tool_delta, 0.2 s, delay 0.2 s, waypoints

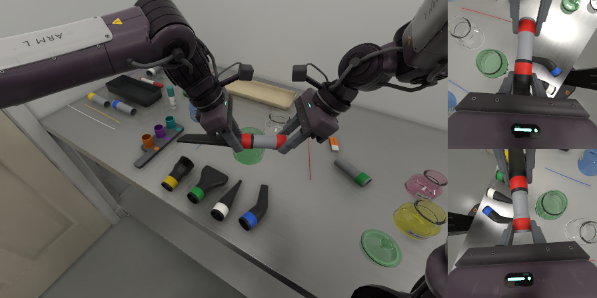R 140 345 344, -48 88 3, 7 0 100, 34. L 33 347 351, 48 88 -3, -5 -1 -100, 35. Base. Camera 1364, 0 73 68, 100 0 0

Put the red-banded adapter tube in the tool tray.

R506498504501502499466 L500502500500502502465 B500500500
